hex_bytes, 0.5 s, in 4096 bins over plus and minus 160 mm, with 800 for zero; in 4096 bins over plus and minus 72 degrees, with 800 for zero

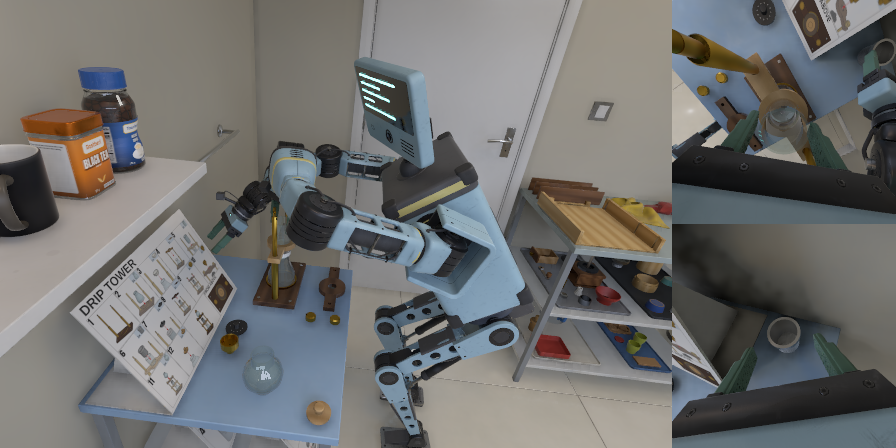R -346 651 1011, -64 71 -30, -42 0 91, 79. L -120 531 943, -10 99 -8, -65 0 76, 68. Base. Camera 754, 4 48 88, 100 -7 0

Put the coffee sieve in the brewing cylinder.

8037F989E8008008004708267F76FA8008008075A1800800800
